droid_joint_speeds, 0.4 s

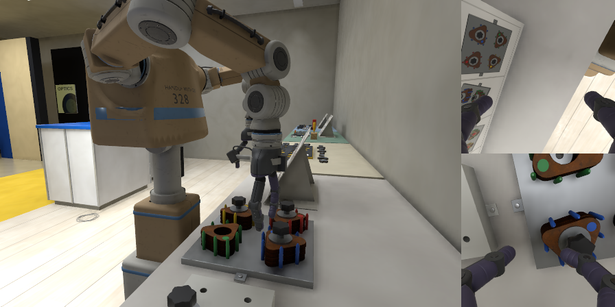R joints 101 37 -116 97 -69 6 72, 407 -299 130, 1 1 -100, 23 97 1, 49, tips 0 -33 146, 0 32 146. L joints 106 21 -118 130 -64 -3 -142, 277 184 136, 0 0 -100, -92 -40 0, 102, tips 0 60 146, 0 -59 147. Torso joints 615. Base. Camera 484 -810 352, -28 94 -17, 96 29 0

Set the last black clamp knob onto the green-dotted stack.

[0.19, 0.49, -0.22, 0.25, 0.04, -0.03, -1.56, 0.61, 0.000, 0.000, 0.000, 0.000, 0.000, 0.000, 0.00, 0.00, 0.00, 0.00, 0.00, 0.00, 0.00, 0.19, 0.000, 0.000, 0.000, 0.000, 0.000, 0.000, 0.000, 0.000, 0.000, 0.000]
